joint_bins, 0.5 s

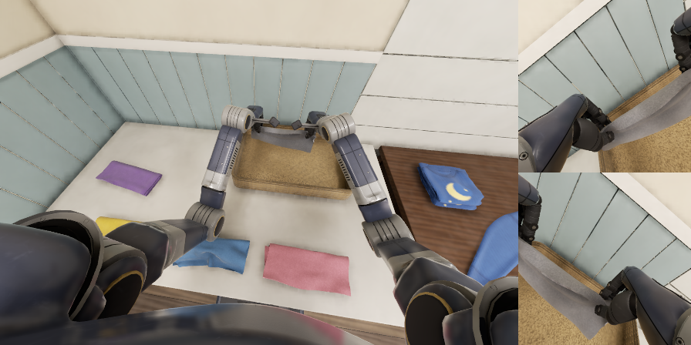R joints 20 45 -45 84 13 -65 28, 657 -110 185, 28 8 -96, 96 7 29, 5, tips 15 31 126, 21 51 126, 4 51 126, -13 48 122, -28 49 109. L joints -9 38 -3 82 -2 -66 9, 660 87 186, 28 -9 -95, -96 7 -29, 5, tips 16 -33 125, 21 -54 127, 4 -52 127, -13 -48 122, -27 -49 109. Torso joints 611. Base. Head 8 55. Camera 106 10 661, 57 8 -82, 14 -99 0

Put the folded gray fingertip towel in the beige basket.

113 146 129 64 131 183 126 0 128 128 128 128 128 128 128 128 128 128 128 128 128 128 128 131 150 129 63 130 185 125 0 128 128 128 128 128 128 128 128 128 128 128 128 128 128 128 128 128 128 128 128 128
